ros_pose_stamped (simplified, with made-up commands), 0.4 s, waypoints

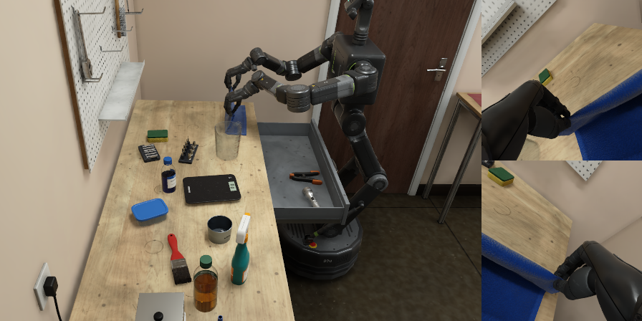R 560 -211 267, 15 0 -99, 99 -4 15, 0, tips 14 36 125, 20 51 126, 4 51 126, -13 47 122, -27 49 109. L 570 47 263, 15 0 -99, -99 4 -15, 0, tips 15 -37 125, 21 -51 126, 2 -48 125, -12 -47 122, -28 -49 109. Base. Camera 679 1908 1242, -8 -82 -56, -100 6 5
right_pose: {position: {x: 0.5595, y: -0.2110, z: 0.2669}, orientation: {x: 0.718, y: 0.692, z: 0.053, w: 0.054}}
right_gripper: {position: 0.0002}
right_thumb: {thumb_x: 0.0136, thumb_y: 0.0359, thumb_z: 0.1249}
right_index: {index_x: 0.0200, index_y: 0.0509, index_z: 0.1257}
right_middle: {middle_x: 0.0041, middle_y: 0.0514, middle_z: 0.1258}
right_ring: {ring_x: -0.0130, ring_y: 0.0469, ring_z: 0.1217}
right_little: {little_x: -0.0272, little_y: 0.0487, little_z: 0.1094}
left_pose: {position: {x: 0.5696, y: 0.0471, z: 0.2632}, orientation: {x: -0.690, y: 0.720, z: -0.054, w: 0.053}}
left_gripper: {position: 0.0000}
left_thumb: {thumb_x: 0.0151, thumb_y: -0.0366, thumb_z: 0.1250}
left_index: {index_x: 0.0213, index_y: -0.0510, index_z: 0.1259}
left_middle: {middle_x: 0.0022, middle_y: -0.0482, middle_z: 0.1254}
left_ring: {ring_x: -0.0122, ring_y: -0.0465, ring_z: 0.1217}
left_little: {little_x: -0.0279, little_y: -0.0491, little_z: 0.1090}
base: {forward: 0.0000, left: 0.0000, turn_left: 0.000}

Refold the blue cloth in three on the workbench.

right_pose: {position: {x: 0.5062, y: -0.2101, z: 0.2354}, orientation: {x: 0.711, y: 0.690, z: 0.096, w: 0.098}}
right_gripper: {position: 0.0000}
right_thumb: {thumb_x: 0.0181, thumb_y: 0.0679, thumb_z: 0.1104}
right_index: {index_x: 0.0194, index_y: 0.0331, index_z: 0.1176}
right_middle: {middle_x: 0.0048, middle_y: 0.0422, middle_z: 0.1209}
right_little: {little_x: -0.0273, little_y: 0.0486, little_z: 0.1094}
left_pose: {position: {x: 0.5205, y: 0.0482, z: 0.2324}, orientation: {x: -0.684, y: 0.715, z: -0.104, w: 0.102}}
left_thumb: {thumb_x: 0.0181, thumb_y: -0.0673, thumb_z: 0.1113}
left_index: {index_x: 0.0190, index_y: -0.0315, index_z: 0.1177}
left_middle: {middle_x: 0.0049, middle_y: -0.0401, middle_z: 0.1215}
left_little: {little_x: -0.0278, little_y: -0.0491, little_z: 0.1090}
